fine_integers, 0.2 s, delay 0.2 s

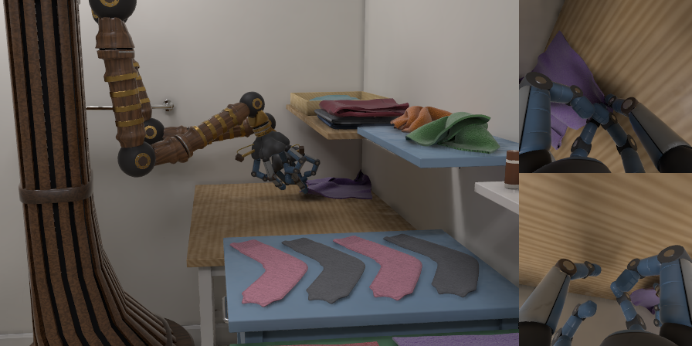R 606 -126 857, 37 -3 -93, 60 77 22, 33, tips 0 -25 177, 34 0 132, 0 28 179, -34 0 133. L 746 84 783, 50 -12 -86, -34 -94 -6, 3, tips 0 13 183, 35 0 132, 0 -10 178, 20 0 144. Camera 46 -1943 1282, 25 95 -20, 97 -26 -1
60642,-12557,85740,9377,26029,1440,3277,0,-2467,17720,3404,15,13217,7,2770,17934,-3406,-22,13267,74610,8381,78319,29511,-5380,8225,260,0,1266,18267,3477,-39,13191,10,-954,17782,1968,27,14363

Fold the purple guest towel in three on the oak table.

60632,-12562,85748,9373,26022,1431,3269,0,-2459,17719,3441,18,13221,7,2780,17931,-3441,-23,13277,69311,8364,78176,29711,-6063,7220,0,0,807,18050,3403,-41,13243,20,-566,17586,2062,26,14255
